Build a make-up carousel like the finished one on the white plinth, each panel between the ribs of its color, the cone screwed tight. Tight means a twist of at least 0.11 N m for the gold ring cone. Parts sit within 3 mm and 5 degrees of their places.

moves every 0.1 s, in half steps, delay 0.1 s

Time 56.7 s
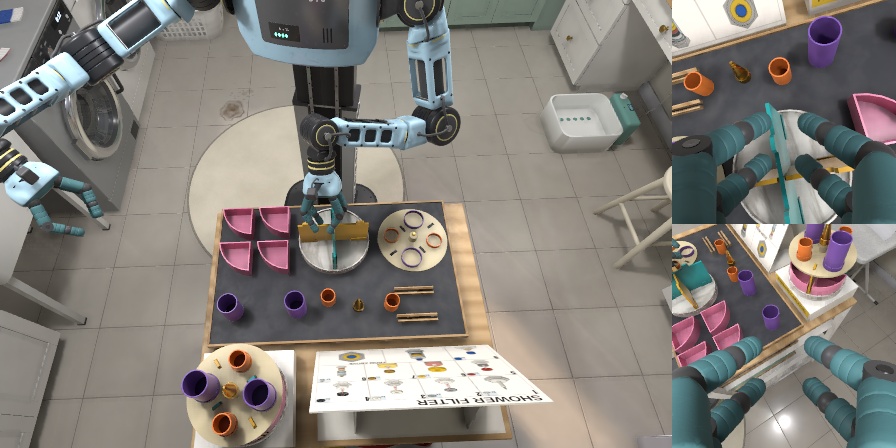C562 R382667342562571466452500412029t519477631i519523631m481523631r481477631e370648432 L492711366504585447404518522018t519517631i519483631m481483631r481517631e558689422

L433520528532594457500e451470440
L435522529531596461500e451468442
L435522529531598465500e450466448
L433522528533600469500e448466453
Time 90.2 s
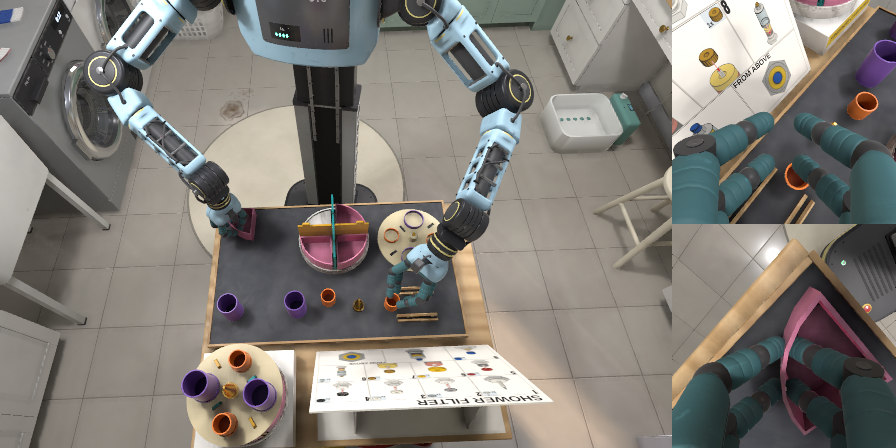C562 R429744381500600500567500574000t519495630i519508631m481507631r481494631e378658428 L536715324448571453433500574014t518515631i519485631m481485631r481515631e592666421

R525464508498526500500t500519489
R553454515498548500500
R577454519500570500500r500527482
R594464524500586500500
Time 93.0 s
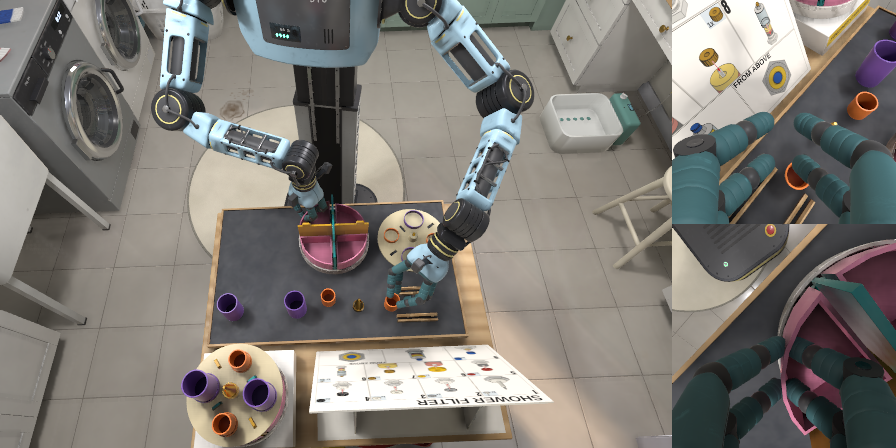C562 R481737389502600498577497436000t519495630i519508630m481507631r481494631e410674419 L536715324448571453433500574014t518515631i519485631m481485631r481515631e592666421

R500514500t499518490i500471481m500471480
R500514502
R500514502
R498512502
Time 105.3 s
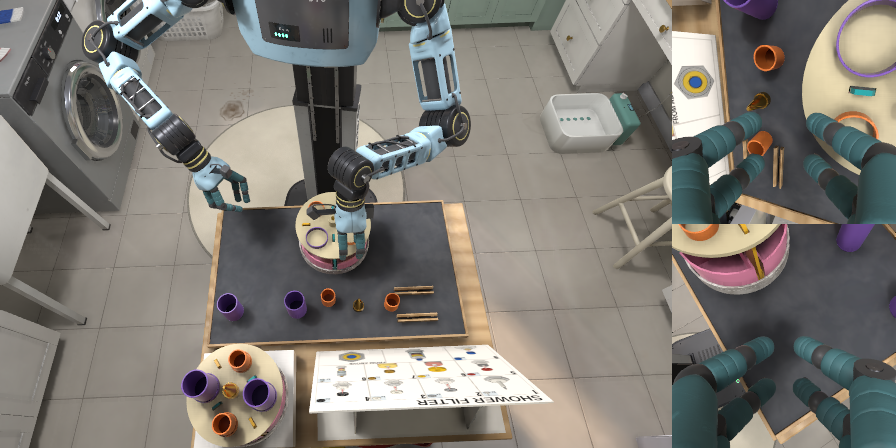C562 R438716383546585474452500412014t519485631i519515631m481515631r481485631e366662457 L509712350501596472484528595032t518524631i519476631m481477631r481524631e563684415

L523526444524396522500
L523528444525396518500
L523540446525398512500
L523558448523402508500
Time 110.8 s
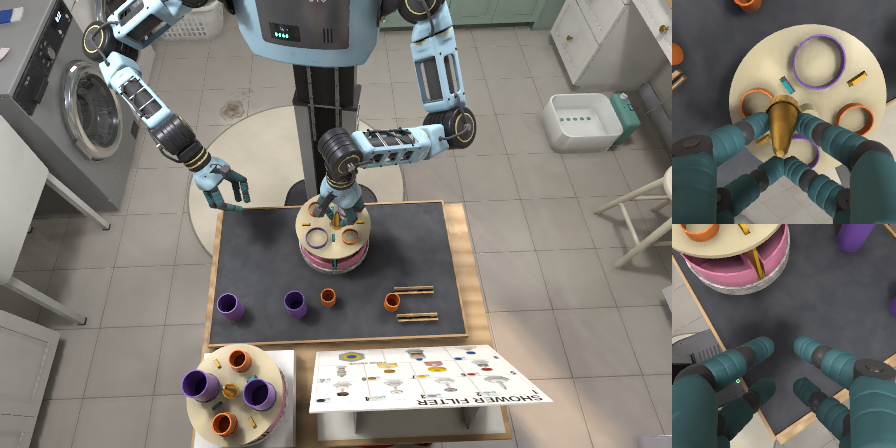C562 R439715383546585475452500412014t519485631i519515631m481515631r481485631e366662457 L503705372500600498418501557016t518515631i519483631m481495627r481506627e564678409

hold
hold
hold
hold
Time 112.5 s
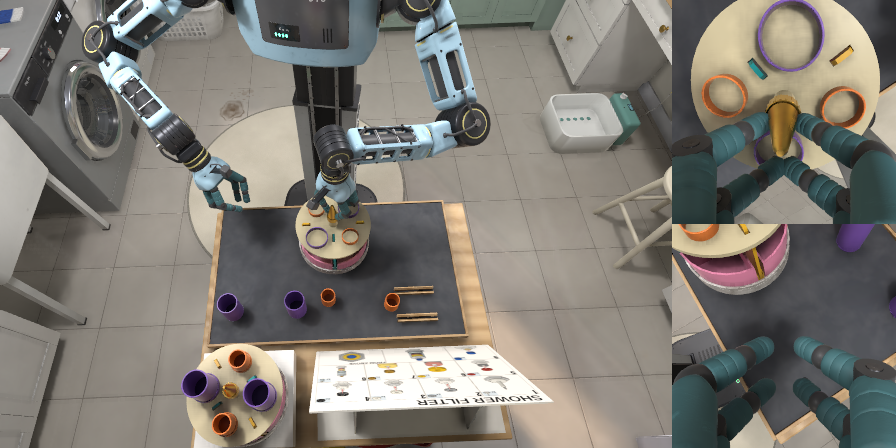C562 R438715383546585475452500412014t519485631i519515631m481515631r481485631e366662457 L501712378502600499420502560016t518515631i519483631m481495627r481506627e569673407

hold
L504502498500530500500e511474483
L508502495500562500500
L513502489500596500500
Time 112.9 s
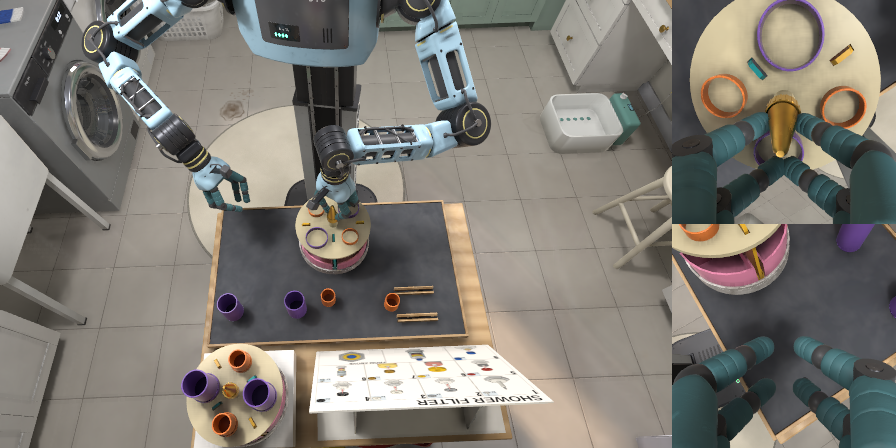C562 R438715383546585475452500412014t519485631i519515631m481515631r481485631e366662457 L501712378502600499422502562015t518515631i519483631m481495627r481506627e570672406

L513502485500618500500e522460480
L512502481500630500500
L508502479500636500500
L502502478500636500500
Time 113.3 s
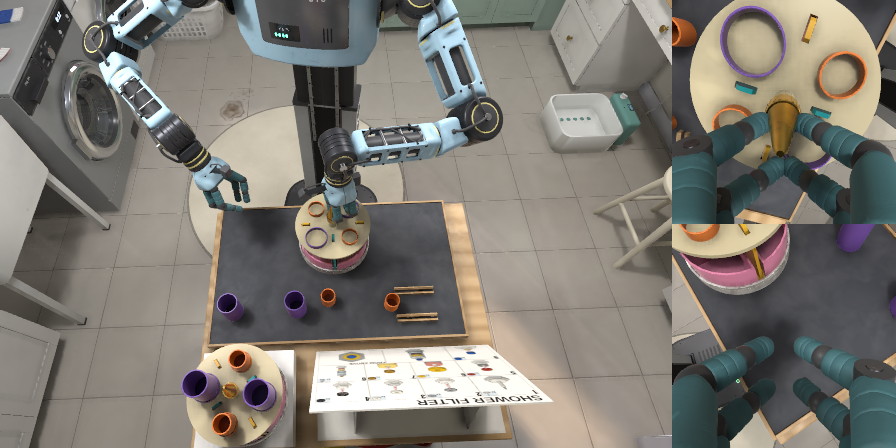C562 R438716383546585474452500412014t519485631i519515631m481515631r481485631e366662457 L502712375501600498474502596015t518515631i519483631m481495627r481506627e573666403

L498502480500638500500t500485494i500526487
L494502481500638500500
L489502483500638500500
L485502487500638500500
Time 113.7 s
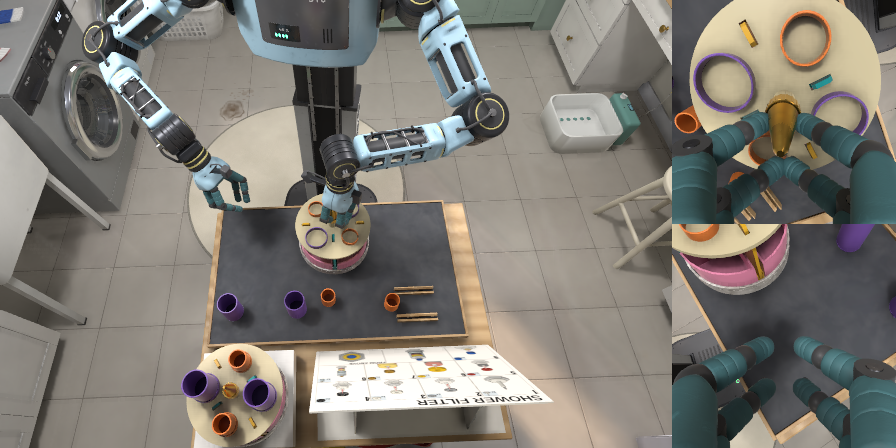C562 R438715383546585474452500412014t519485631i519515631m481515631r481485631e366662457 L502712371499600498551502586015t518515631i519483631m481495627r481506627e574662400

L481502490500636500500e486474479
L478502494500636500500e484474479
L478502498500636500500e482474478
L478502502500638500500
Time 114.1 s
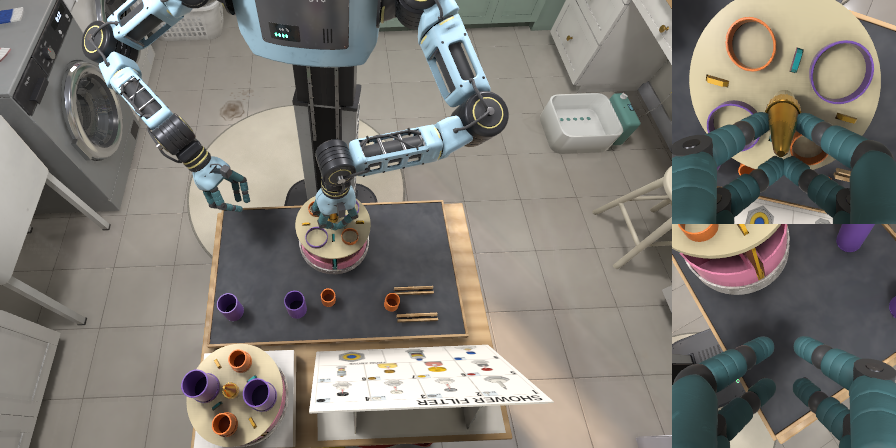C562 R438715383546585474452500412014t519485631i519515631m481515631r481485631e366662457 L499712369498600499597502522015t518515631i519483631m481495627r481506627e572658397

L479502506500638502500
L481502510500638502500
L483502515500638500500
L486502519500638500500
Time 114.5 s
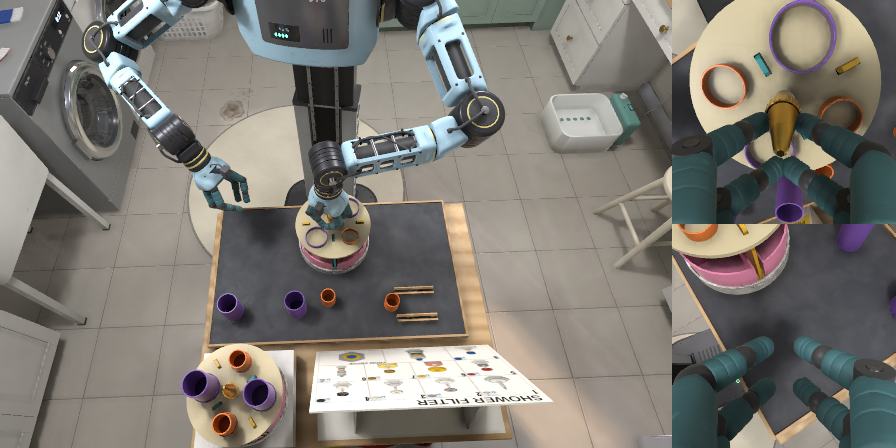C562 R438716383546585475452500412014t519485631i519515631m481515631r481485631e366662457 L495712370498600501583502445015t518515631i519483631m481495627r481506627e569655394

L490502521500636500500
L494502524500636500500
L498502526500636500500
L504502524500638500500e503476492
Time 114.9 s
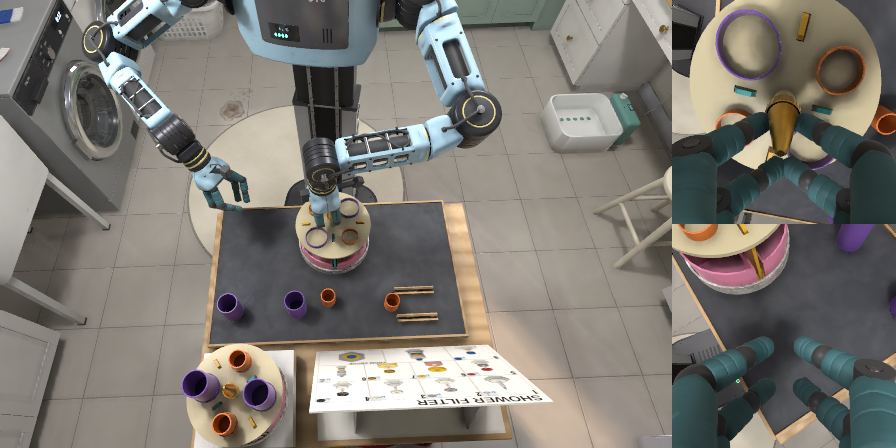C562 R438716383546585475452500412014t519485631i519515631m481515631r481485631e366662457 L493712373500600502518502402015t518515631i519483631m481495627r481506627e567653393

L508502525502636500500e507474493
L510502519502622500500
L511502517502602500500
L509502511500566502500
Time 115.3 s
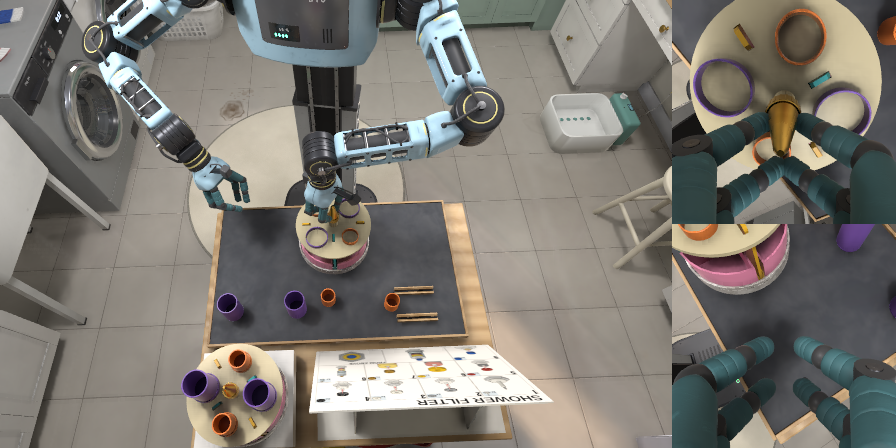C562 R438716383546585475452500412014t519485631i519515631m481515631r481485631e366662457 L494712377502600502443503418015t518515631i519483631m481495627r481506627e567650392

hold
L504502502500510500500t500488495i500523489m500509495r500491495
L502502502t500493498i500516493m500502499r500497499
Lt500494499i500513495m500501500r500499500
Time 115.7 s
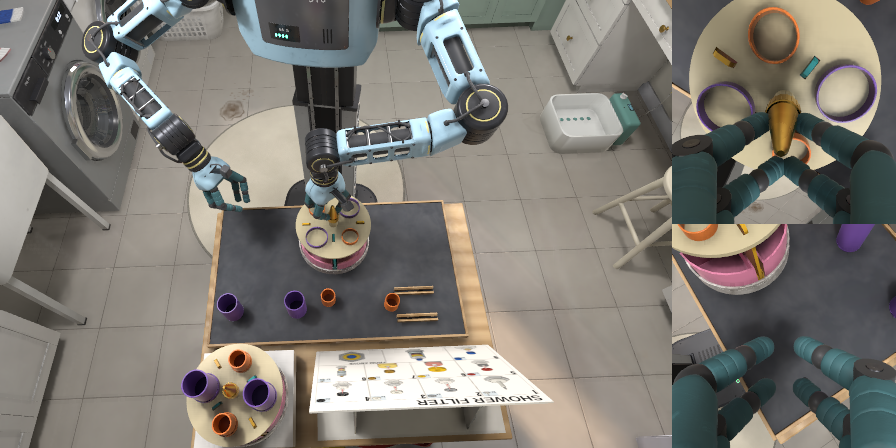C562 R438715383546585474452500412014t519485631i519515631m481515631r481485631e366662457 L495712378501600502422502438016t518515631i519483631m481494627r481506627e568649392

Lm500501500r500499500
Lt500496499i500507498m500501500
L500504502500498500500t500499499i500501500r500499499
L498504498500482500500t500502500i500498500m500499500r500502500
L497504494500452500500t500504500i500496500m500496500r500504500
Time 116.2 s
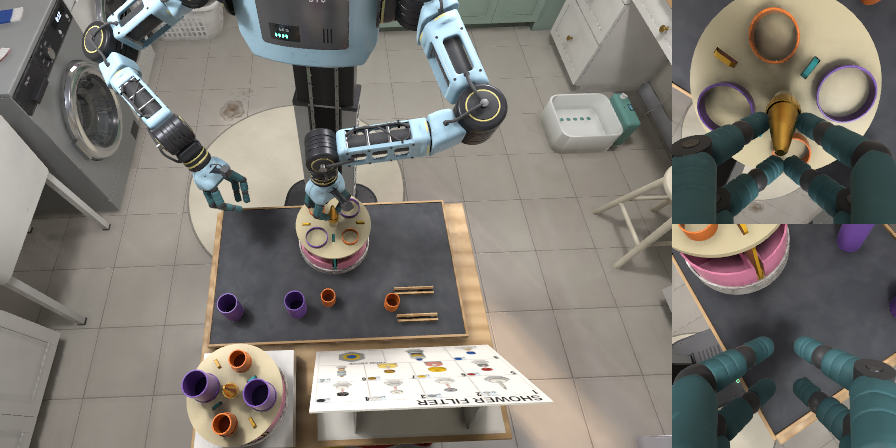C562 R438715383546585475452500412014t519485631i519515631m481515631r481485631e366662457 L495712378502600502422502437018t518516631i519482631m481493628r481507628e568649392

L493502489500416500500t500506500i500494500m500491501r500509501
L491502483500384502500t500506500m500489502r500511502
L494502479500364502500t500502500i500499500m500490502r500510502
L498502476500356502500e498510504
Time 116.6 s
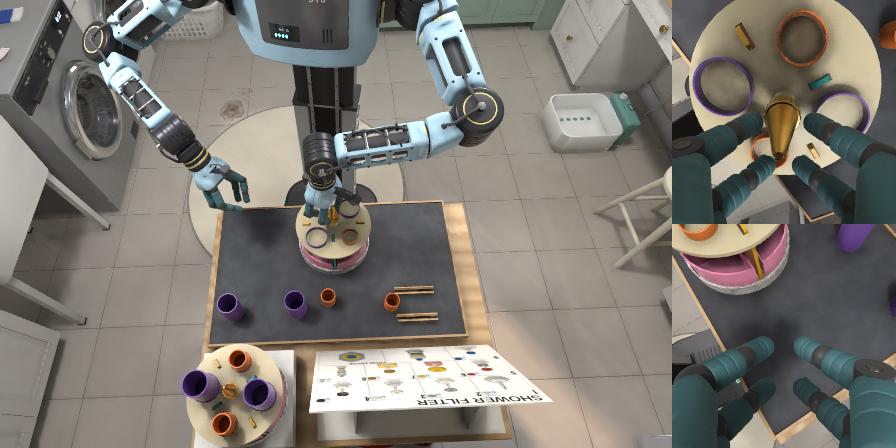C562 R438716383546585475452500412014t519485631i519515631m481515631r481485631e366662457 L493713375501600502462502408030t518523631i519476631m481484630r481516629e567651392

L504502476500354500500m500496501r500504501e502508504
L510500477500354500500e507508507
L514502479500352500500r500502501e509512509
L519502484500352500500e513512511
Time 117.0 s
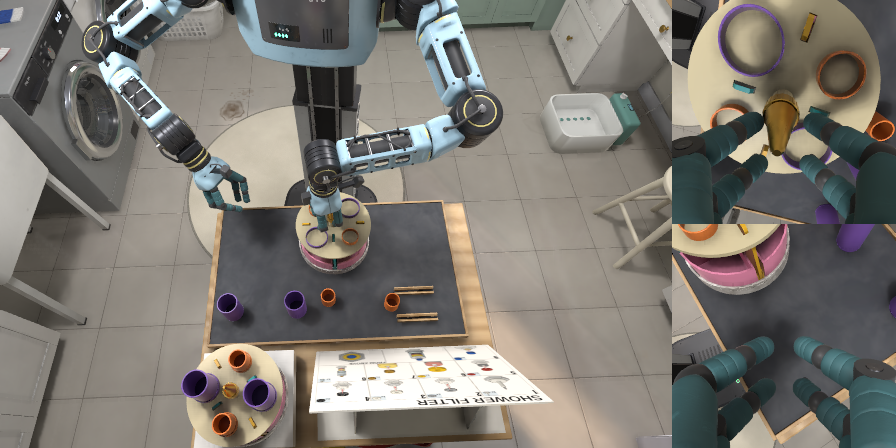C562 R438716383546585475452500412014t519485631i519515631m481515631r481485631e366662457 L494713371498600502545503411028t518522631i519477631m481479631r481521631e567653393

L523502488502352500500m500499500e519512514
L525500492502352500500e519512514
L526502496502352500500e521512516
L526502502500352500500
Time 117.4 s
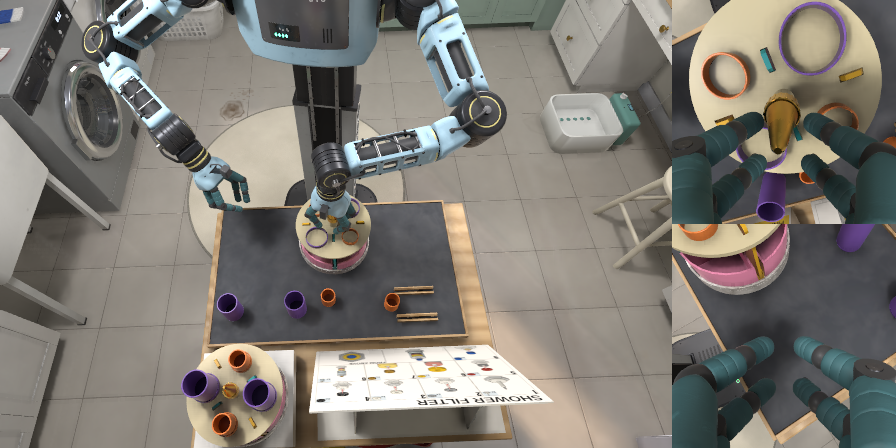C562 R438716383546585475452500412014t519485631i519515631m481515631r481485631e366662457 L497712369497600501597503477028t518522631i519477631m481478631r481522631e570656395

L527502508500352500500
L525502514500354500500
L523502518502354500500
L516502521502354500500
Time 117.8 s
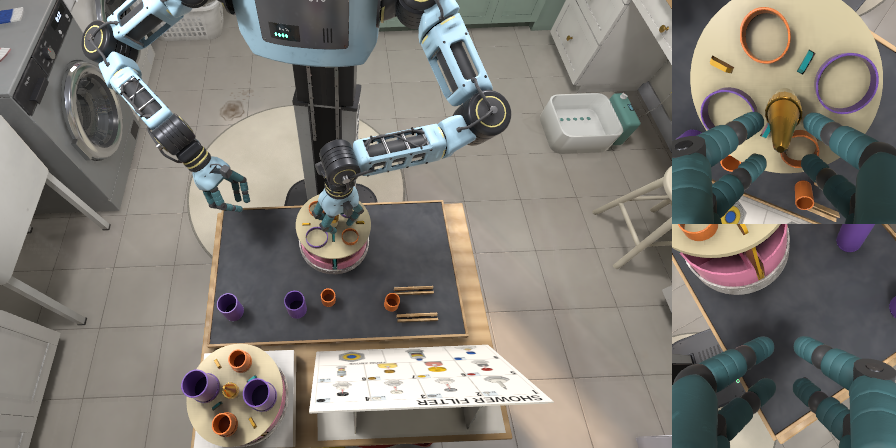C562 R438715383546585475452500412014t519485631i519515631m481515631r481485631e366662457 L501712370497600499580503560028t518522631i519477631m481478631r481522631e574659399

L512502525502352500500e507518515
L506502527502352500500e503518512
L502502528502352500500
L496500526502352500500
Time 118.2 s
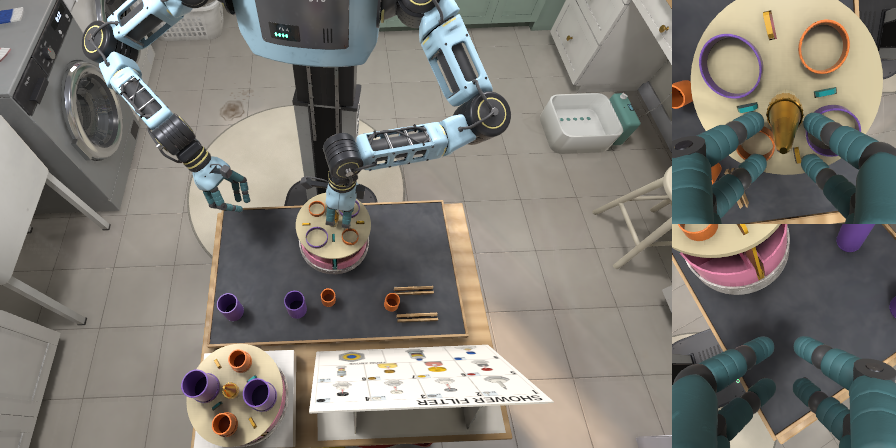C562 R438716383546585475452500412014t519485631i519515631m481515631r481485631e366662457 L503712373499600498506502600028t518522631i519477631m481478631r481522631e575663402

L490500525502352500500
L484502523502352500500
L482502519502362500500
L483502515502378500500
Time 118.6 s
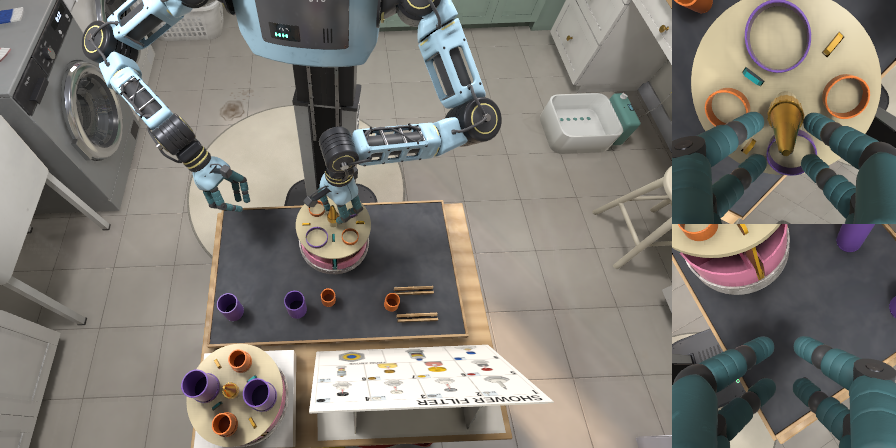C562 R438715383546585475452500412014t519485631i519515631m481515631r481485631e366662457 L501712377500600499428501569028t518522631i519477631m481478631r481522631e573668405

L487502509502410500500e480518504
L494502505502448500500
L498502502500478500500
hold
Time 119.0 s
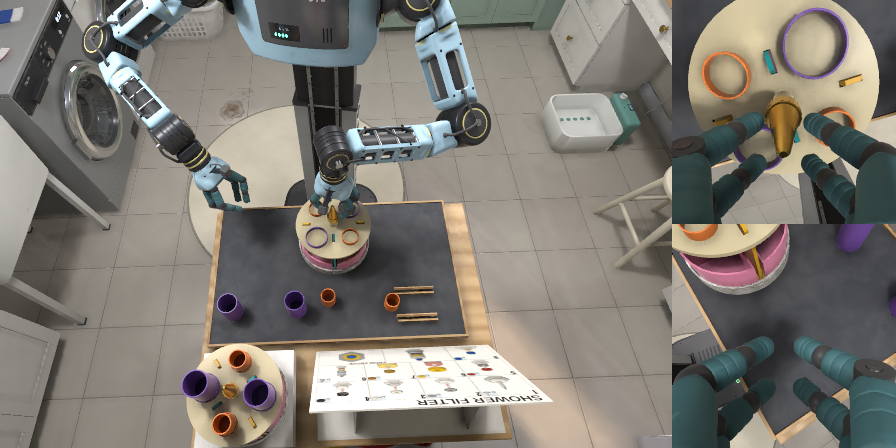C562 R438715383546585474452500412014t519485631i519515631m481515631r481485631e366662457 L499712379500600500404500527028t518522631i519477631m481478631r481522631e569673406

hold
hold
L502502502500502500500t500494500i500506500m500504501r500494500
L502500502500504500500
Lt500494500i500506500m500505500r500494500
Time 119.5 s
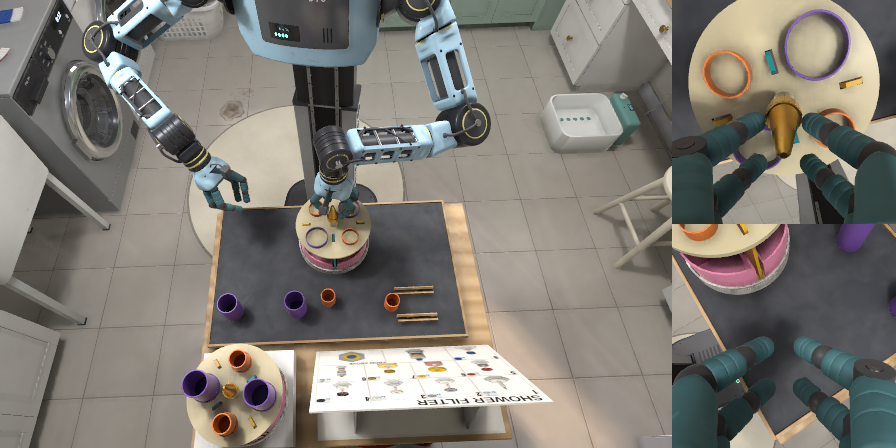C562 R438715383546585475452500412014t519485631i519515631m481515631r481485631e366662457 L499712379500600500403500526023t518519631i519480631m481480631r481520631e569673406

L502502502500504500500t500499500i500505500m500506500r500495500
L502502502500504500500t500494498i500510497m500509497r500492497
L504502502500510500500t500488495i500518492m500516493r500484493
L506502501500534500500t500485494i500521490m500517491r500483491
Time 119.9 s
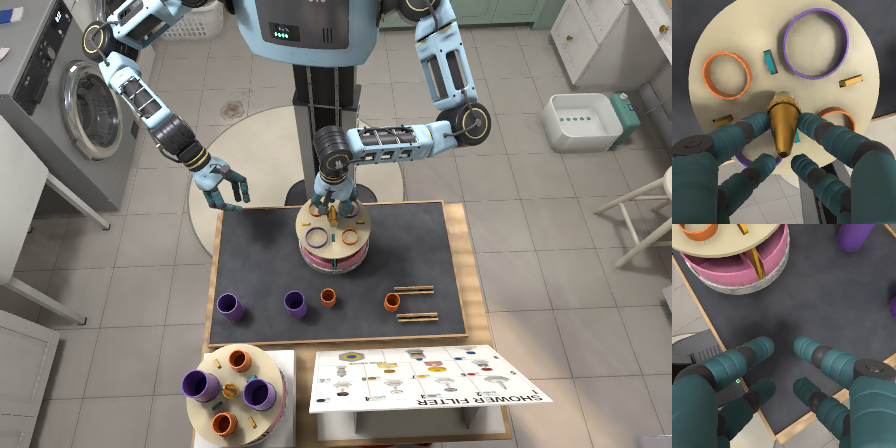C562 R438715383546585475452500412014t519485631i519515631m481515631r481485631e366662457 L499712379500600500404500528018t518516631i519483632m481488630r481512630e569673406

L510502497500566500500t500488495i500519492m500510495r500490495
L515502491500602500500i500517492m500506497r500494497
L517502487500626502500
L515502483500640502500
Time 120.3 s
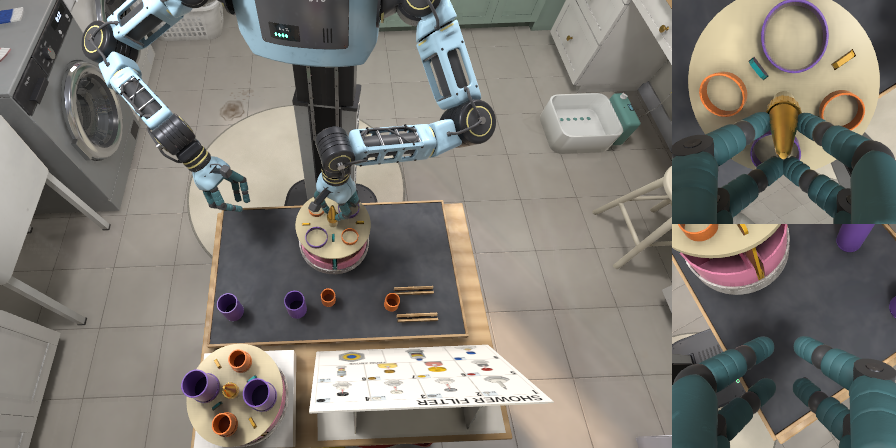C562 R438715383546585474452500412014t519485631i519515631m481515631r481485631e366662457 L501712378500600500423500564016t518516631i519484631m481494627r481506627e571671405

L512500481500646502500i500518492
L508500481500648500500t500488495i500519491m500507496r500493496e508460477
L502500478500648500500i500520491m500508496r500492496e502462474
L498500480500646500500e496466476
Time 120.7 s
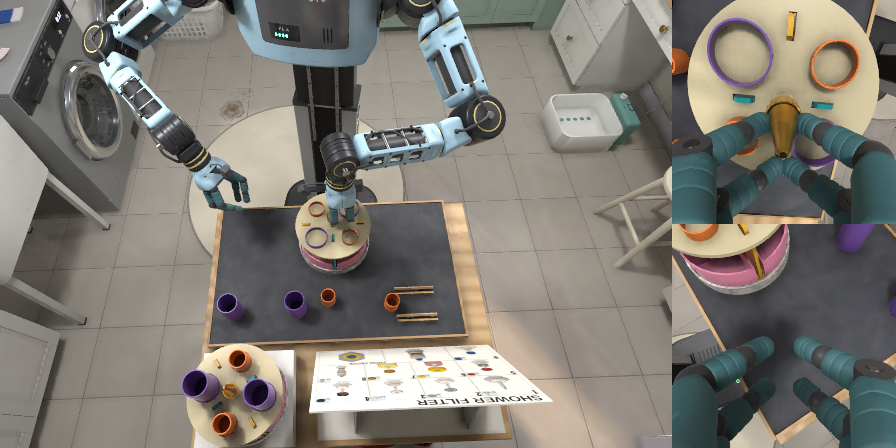C562 R438715383546585475452500412014t519485631i519515631m481515631r481485631e366662457 L503713374500600500498500600016t518515631i519483631m481494627r481505627e574665403

L492502481500646500500t500487495i500521491e492470477
L487502483500648500500
L483500487500648500500
L481500490500648502500
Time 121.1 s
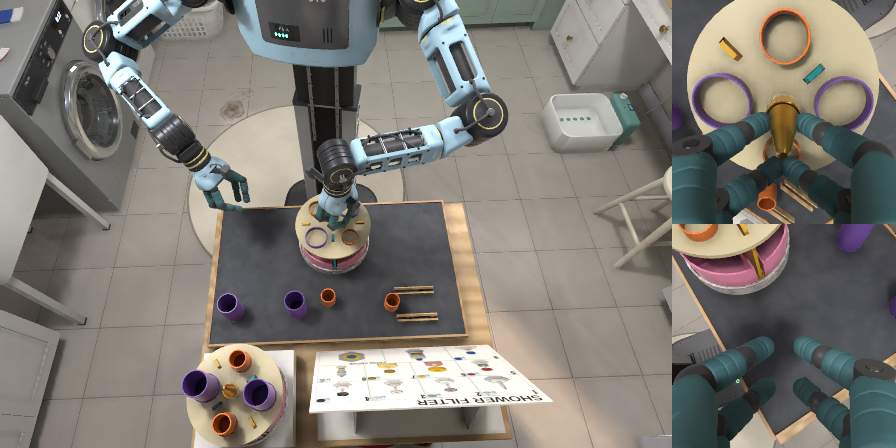C562 R438715383546585474452500412014t519485631i519515631m481515631r481485631e366662457 L501713370500600500575500566016t519515631i519483631m481494627r481505627e573660399

L478500494500648502500
L478502500500648500500
L478500504500648500500
L479500510500646500500
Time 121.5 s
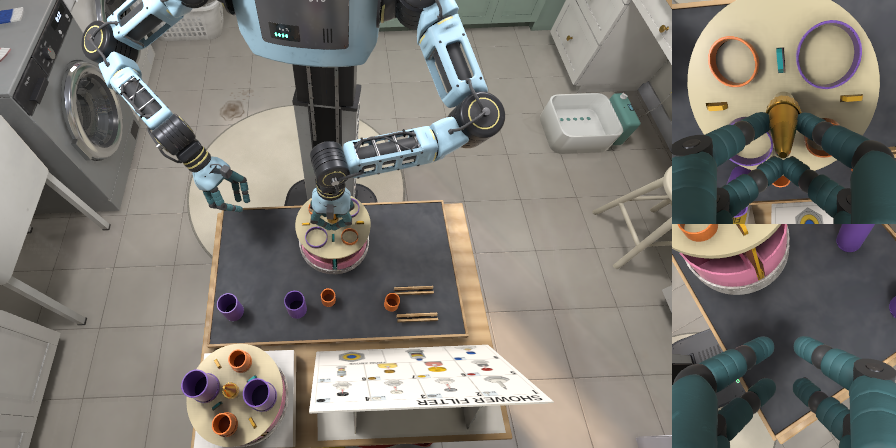C562 R438715383546585475452500412014t519485631i519515631m481515631r481485631e366662457 L497713369500600500599500486016t519515631i519483631m481494627r481505627e570657396

L481500514500646500500e487476483
L484500519500646500500e491474485
L488500521500648500500e493476487
L494502526502648500500e499478492
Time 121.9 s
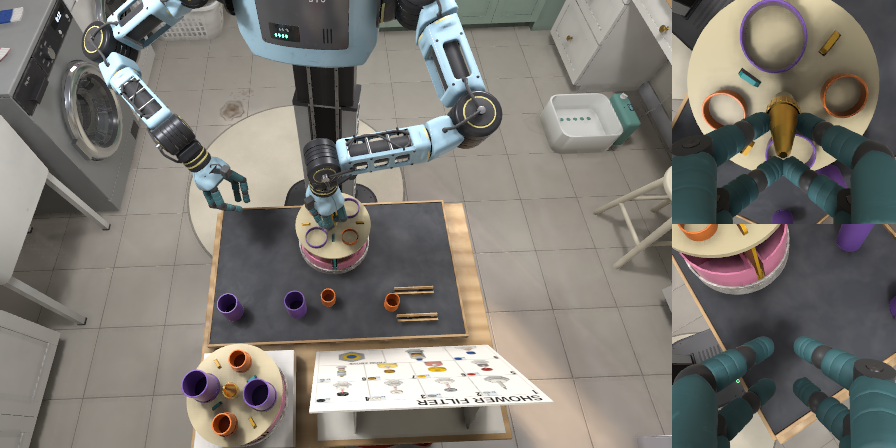C562 R438715383546585475452500412014t519485631i519515631m481515631r481485631e366662457 L494713371501600500554500416016t519515631i519483631m481494627r481505627e567654393

L498502526500648500500e503478492
L504500526500648500500
L508500523500644500500
L512500521502630500500
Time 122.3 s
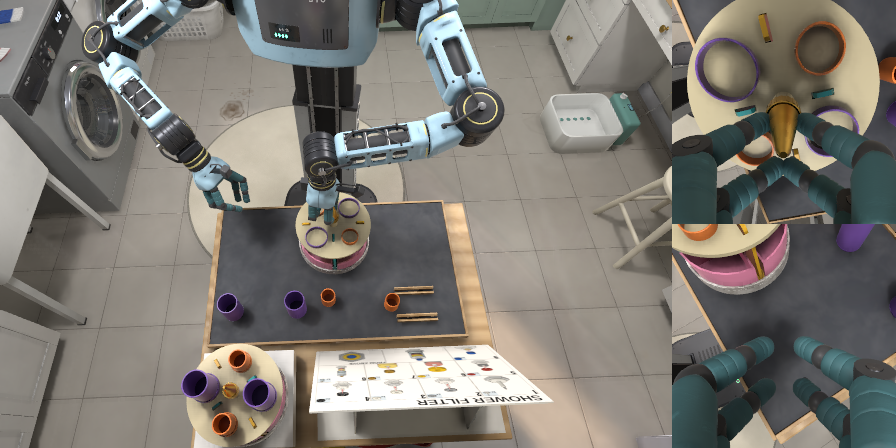C562 R438716383546585475452500412014t519485631i519515631m481515631r481485631e366662457 L493713375500600500470500405016t519515631i519483631m481494627r481505627e567651392

L513502515500608500500
L509500511500570500500
L505500506500536500500
hold
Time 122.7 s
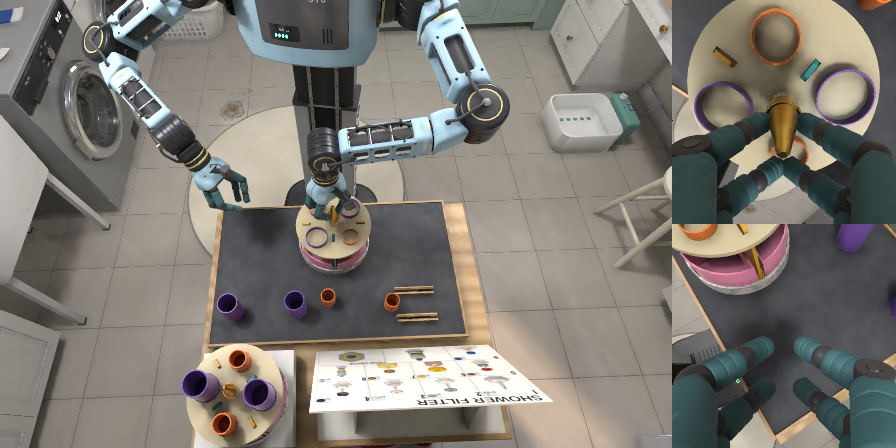C562 R438715383546585474452500412014t519485631i519515631m481515631r481485631e366662457 L495713378500600500422500437016t519515631i519483631m481494627r481505627e569649392

hold
hold
L500502502500498500500t500491497i500516494m500506497r500494497
L500502500500492500500t500497499i500505498m500502499r500498499
L496500498500466500500t500501500i500499500m500499500r500501500
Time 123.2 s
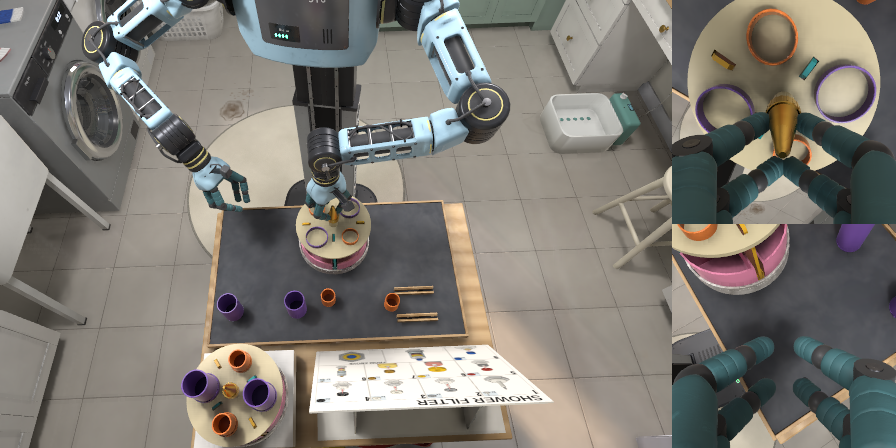C562 R438715383546585475452500412014t519485631i519515631m481515631r481485631e366662457 L495713378500600500421500439016t519515631i519483631m481494627r481506627e569648392

L495502494500434500500t500503500i500497500m500497500r500503500
L491502487498398500500t500505500i500495500m500495500r500505500
L492502481498374500500t500506500i500495500m500491502r500510502
L496502478500360500500t500503500i500498500m500490503r500511503e490508499
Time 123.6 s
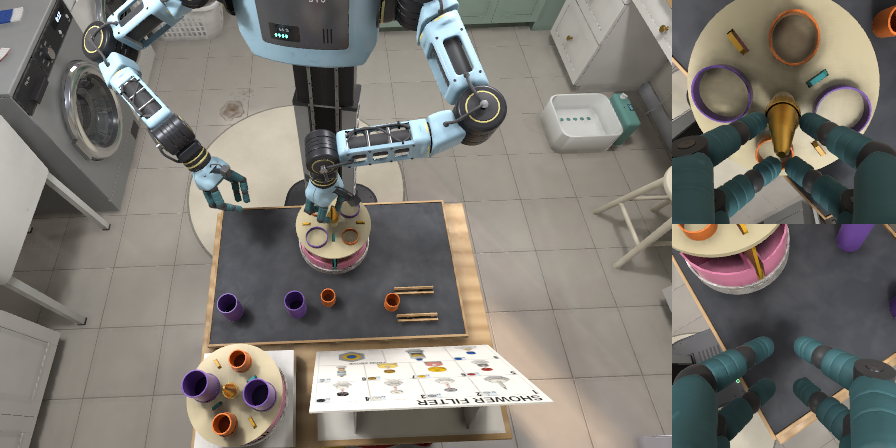C562 R438716383546585475452500412014t519485631i519515631m481515631r481485631e366662457 L494713376500600500452500413025t519520631i519479631m481490627r481509627e568650392

L500500476500354500500m500491503r500510503
L506502478500352500500m500494502
L510502479500352500500m500496501r500504501
L516502481498352500500
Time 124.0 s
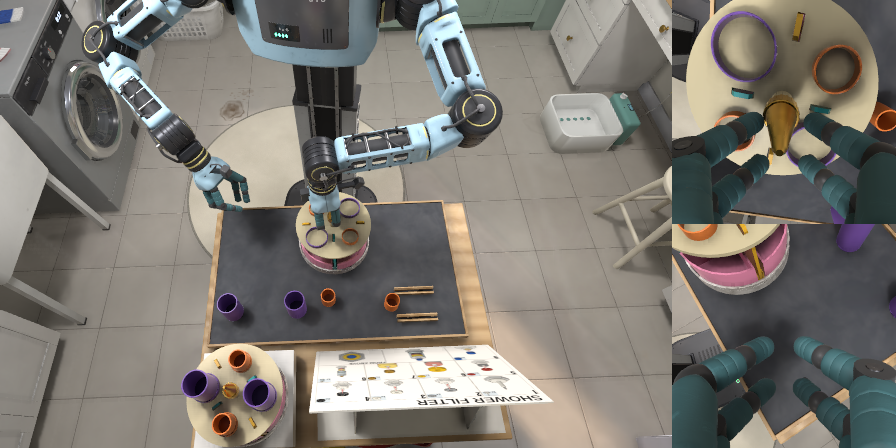C562 R438716383546585475452500412014t519485631i519515631m481515631r481485631e366662457 L494713372500600501534501406028t519522631i519478631m481480630r481520630e567652392

L519502484498352500500
L523502490500352500500
L525502494500352500500e515510511
L526502500500352500500e517508511
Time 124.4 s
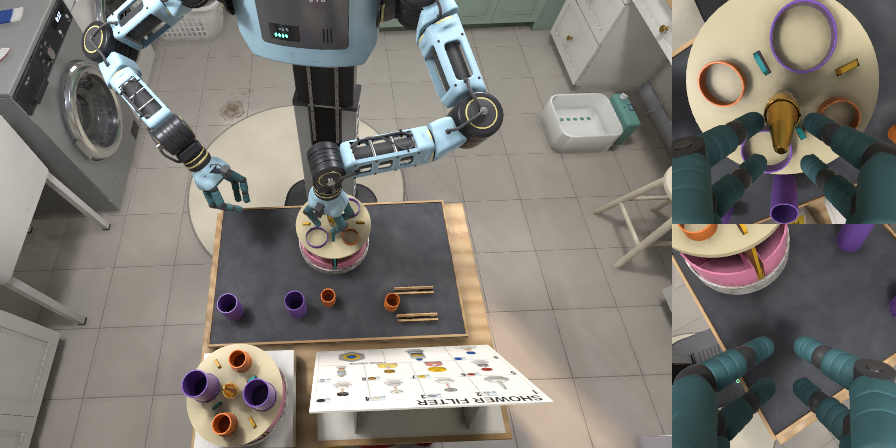C562 R438715383546585475452500412014t519485631i519515631m481515631r481485631e366662457 L497713369500600501594500466028t519522631i519478631m481479631r481521631e568656394

L526500504500352500500
L525502510500352500500
L523502514500352500500
L518502520500354500500
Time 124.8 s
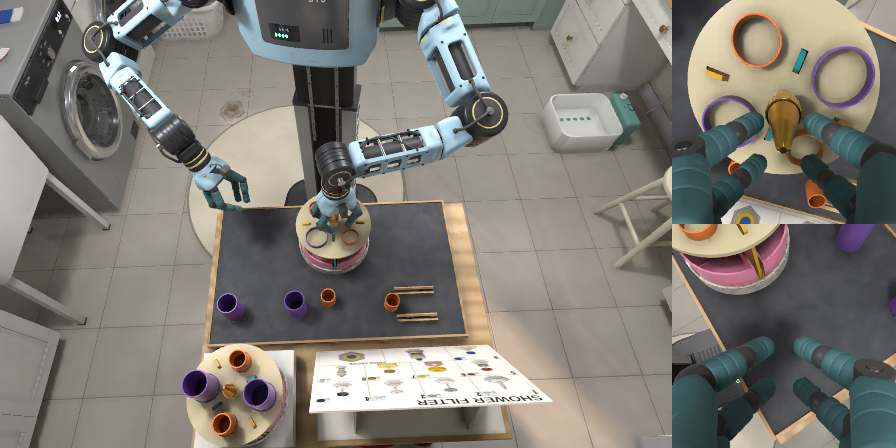C562 R438715383546585475452500412014t519485631i519515631m481515631r481485631e366662457 L501713369500600501587500550028t519522631i519478631m481479631r481521631e572658397

L514502523500354500500
L510502525500352498500
L506502527500352500500e503520514
L500502526500352500500
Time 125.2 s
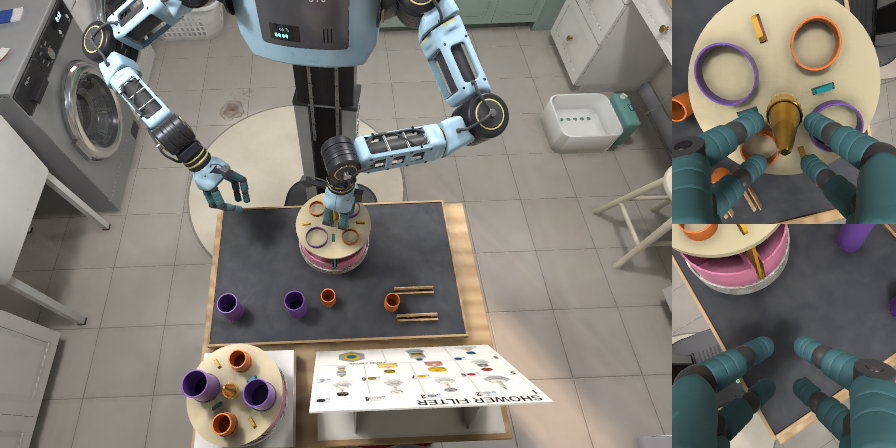C562 R438715383546585475452500412014t519485631i519515631m481515631r481485631e366662457 L503713373500600500518500598028t519522631i519478631m481479631r481521631e574662401

L494502526500352500500
L488502523500352500500
L484502521500354500500
L485502517500368500500
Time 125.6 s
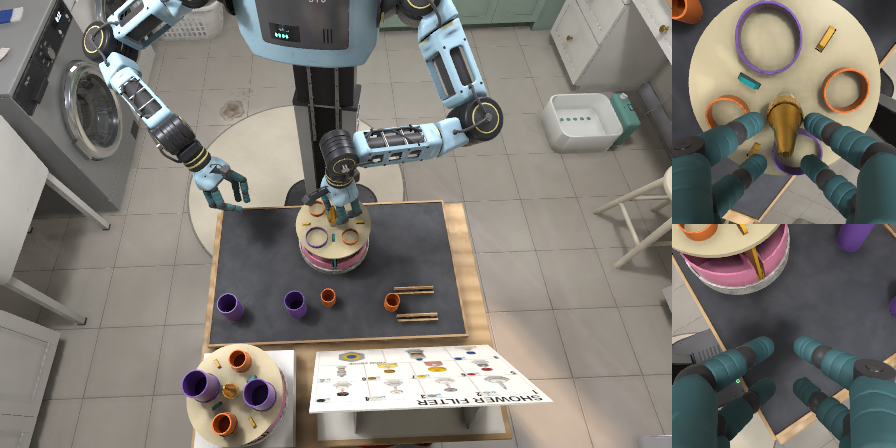C562 R438715383546585475452500412014t519485631i519515631m481515631r481485631e366662457 L502713377500600500436500577028t519522631i519478631m481479631r481521631e573667404

L485502511500390498500e477522506
L489502507500430498500
hold
L500502502500488500500
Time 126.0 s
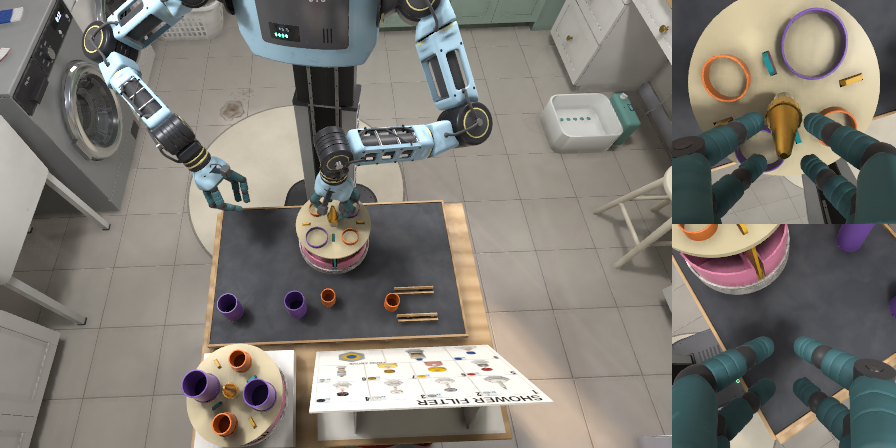C562 R438715383546585475452500412014t519485631i519515631m481515631r481485631e366662457 L499713378500600500404500528028t519522631i519478631m481479631r481521631e570672406

hold
hold
hold
L502502504500502500500t500495500i500505500m500504500r500496500
L502502504498504500500
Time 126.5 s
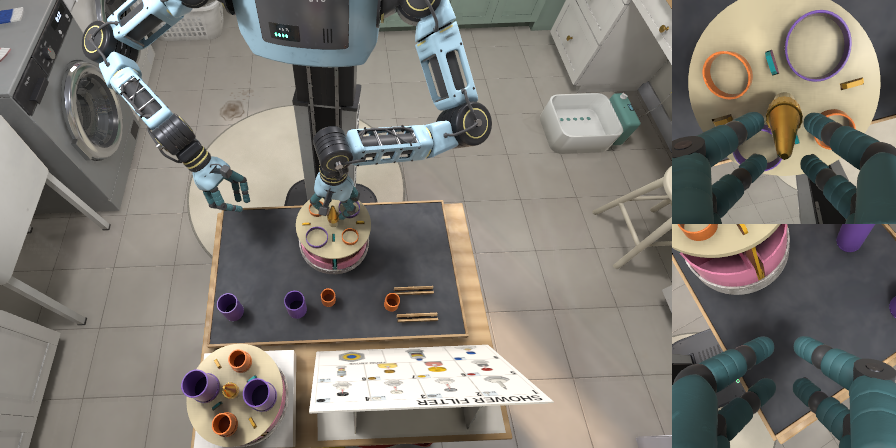C562 R438715383546585475452500412014t519485631i519515631m481515631r481485631e366662457 L499713378500600500403500526028t519522631i519478631m481479631r481521631e569672406

L502502502498506500500t500495500i500505500m500504500
Lt500495500i500505500m500504500r500496500
L502500502500504500500t500501500i500501500m500504501
L504502502500508500500t500499499i500502499m500501500r500499500
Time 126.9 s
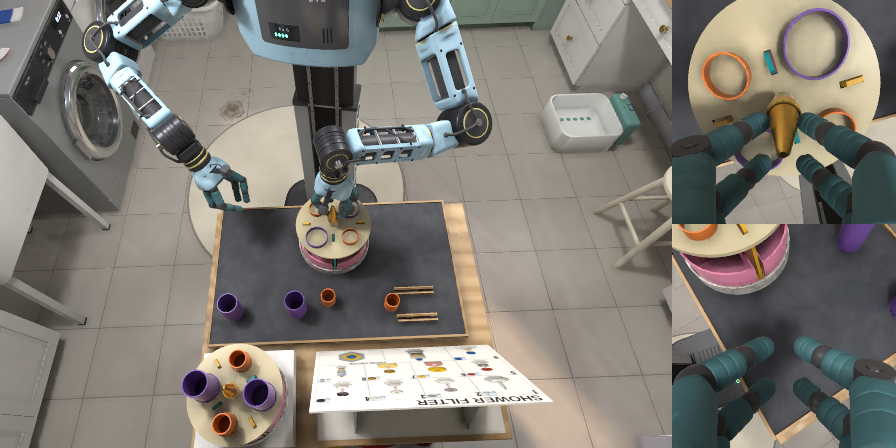C562 R438715383546585475452500412014t519485631i519515631m481515631r481485631e366662457 L499713379500600499404500528019t519517631i519482632m481483631r481517631e570672406

L506502499500534500500t500493497i500511496m500507497r500493497
L510502497500566500500t500487495i500520492m500516493r500484493
L515502491500602500500t500483493i500525488m500521489r500479490
L517502487502626500500m500515492r500485493
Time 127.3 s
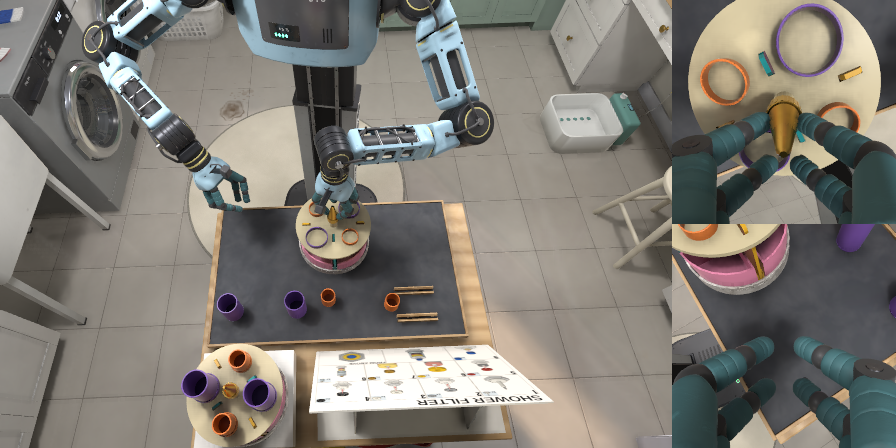C562 R438716383546585475452500412014t519485631i519515631m481515631r481485631e366662457 L500713378500600500410501544017t519516630i519483631m481491628r481510628e570671405

L515502483502640500500
L512502481502646502500i500525489
L506502478500648502500e508462479
L502502478500648502500e502462476
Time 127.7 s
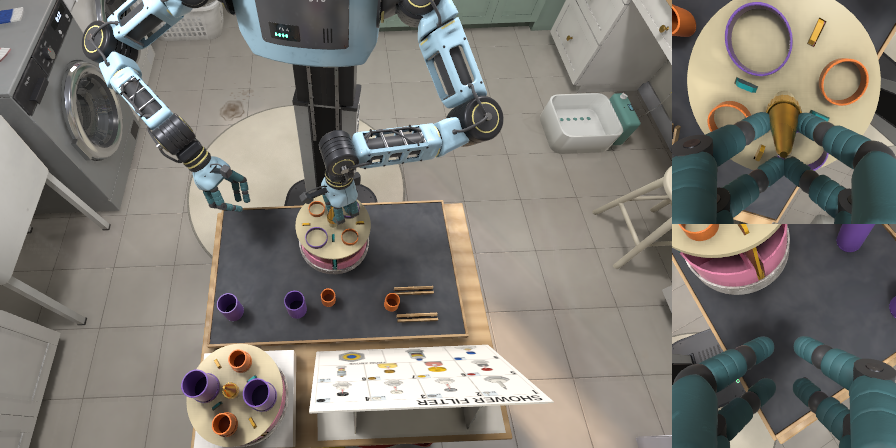C562 R438715383546585474452500412014t519485631i519515631m481515631r481485631e366662457 L502713375500600500466500594016t519515630i519484631m481495627r481506627e573666403

L496502480500648500500
L492502481500648500500
L487502483500648500500
L483502487500646500500
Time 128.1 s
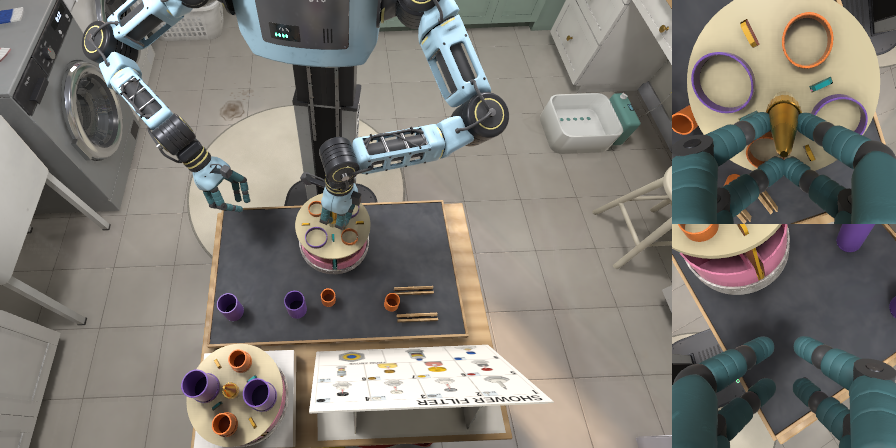C562 R438716383546585475452500412014t519485631i519515631m481515631r481485631e366662457 L502713371500600500550500586016t519515630i519484631m481495627r481506627e573661400

L481502490500646500500
L478502496500648500500
L478502500500648500500
L479502506500648500500e484474481
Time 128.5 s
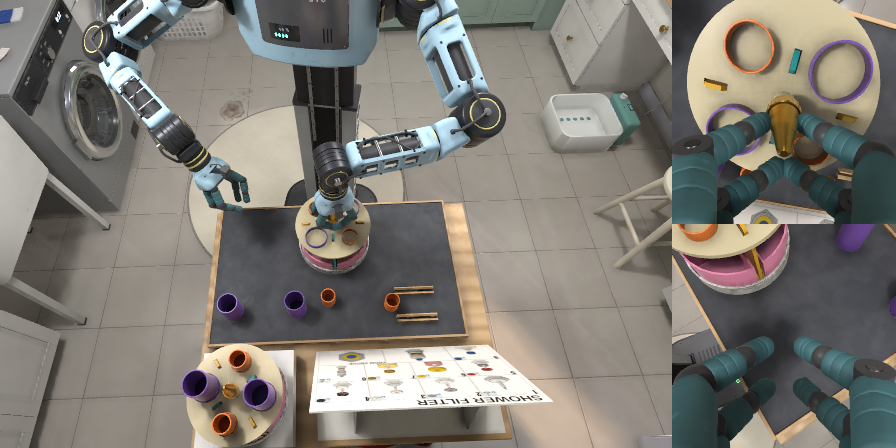C562 R438715383546585475452500412014t519485631i519515631m481515631r481485631e366662457 L499713369500600501598500518016t519516630i519484631m481495627r481506627e570658396

L481502510500646500500
L483502515500648500500
L486502519500648500500
L488502521500648500500
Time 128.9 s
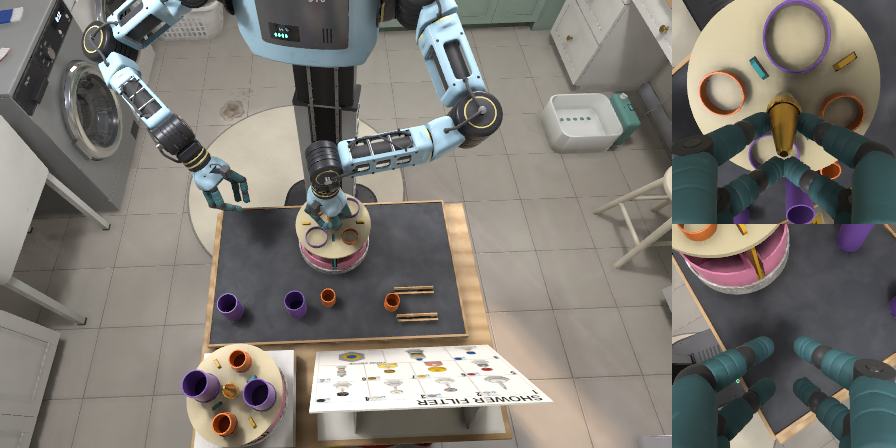C562 R438715383546585474452500412014t519485631i519515631m481515631r481485631e366662457 L495713370501600500577500436016t519515630i519484631m481495627r481506627e567654394

L494502524500646500500
L498502524500646500500
L504502524500648500500
L508502523502644500500e510472495
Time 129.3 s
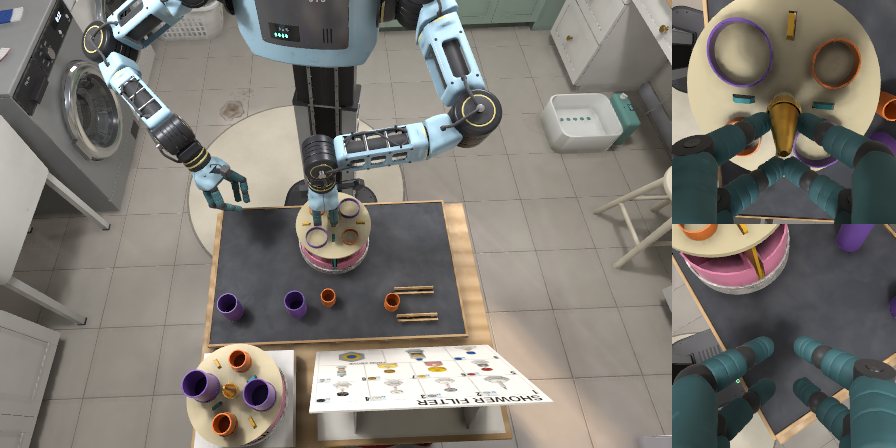C562 R438716383546585475452500412014t519485631i519515631m481515631r481485631e366662457 L493713374501600500502500400016t519516630i519484631m481495627r481506627e567652392

L512502521502630500500
L513502517500608500500
L509502511500572502500
hold
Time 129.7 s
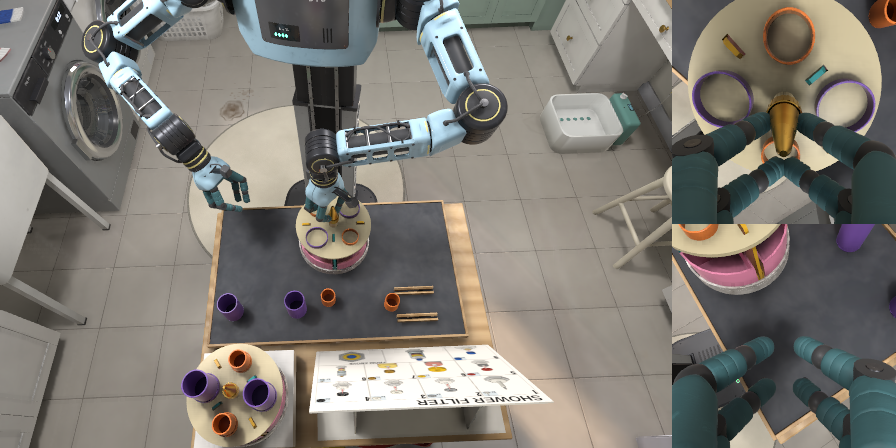C562 R438715383546585475452500412014t519485631i519515631m481515631r481485631e366662457 L494713377501600500431500428016t519516630i519484631m481495627r481506627e568648392

Lt500487495i500521490m500508496r500492496
Lt500492498i500514495m500501500r500499500
Lt500493499i500512496m500499501r500501501
Lt500493498
Lt500496499i500506498
